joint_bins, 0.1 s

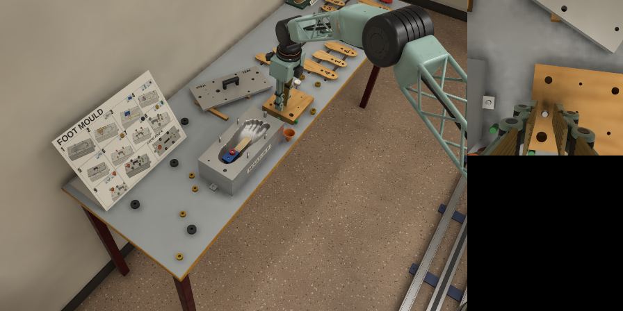R joints 27 70 56 0 55 -26, 950 -475 64, 0 0 -100, -2 -100 0, 26. Torso joints 204. Base. Camera 427 577 1187, 36 -50 -79, -81 -59 1

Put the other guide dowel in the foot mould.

128 128 128 128 128 128 38 128 128 128 128
